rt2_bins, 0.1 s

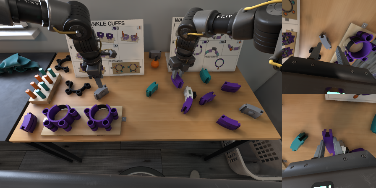R 626 -170 88, 0 0 -100, 32 -95 0, 27. L 542 211 129, 0 0 -100, -98 -17 0, 47. Head 2 54. Camera 124 3 611, 59 2 -81, 4 -100 0

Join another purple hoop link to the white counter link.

0 127 126 134 128 128 99 255 128 128 128 128 128 128 145 128 128
